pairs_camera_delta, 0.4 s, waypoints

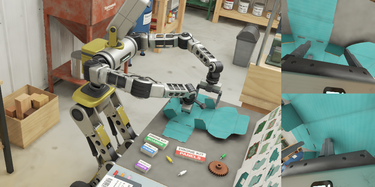R 265 95 1801, 13 52 85, -39 81 -44, 0. L 366 43 1841, -16 88 45, 91 31 -28, 109. Base. Camera 1020, 9 -85 -53

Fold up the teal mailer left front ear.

R: position x=-2 y=+11 z=+7 rotation rx=-0.4 ry=-0.6 rz=+0.3 grip=+5 | L: position x=-22 y=-33 z=-8 rotation rx=+1.6 ry=-1.8 rz=+4.1 grip=-1 | base forward=+0 left=+0 turn_left=+0.0
